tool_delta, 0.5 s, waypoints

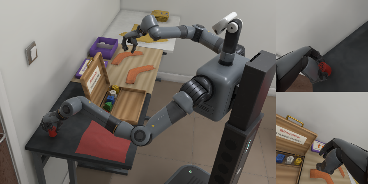R -9 802 1542, -4 100 3, -84 -5 54, 27, tips 17 25 124, 25 69 125, 6 68 124, -13 41 67. L -379 1047 1118, -9 100 3, 97 10 -21, 32, tips 16 -21 124, 26 -70 125, 6 -70 125, -13 -41 58. Base. Camera 1102, 3 58 81, 100 -5 0

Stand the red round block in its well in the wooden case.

R499500500500500500499t500500500i500499500m500500500r500500500 L568571475504500498485t502484497i499507499m500508498r500498499 B500500500
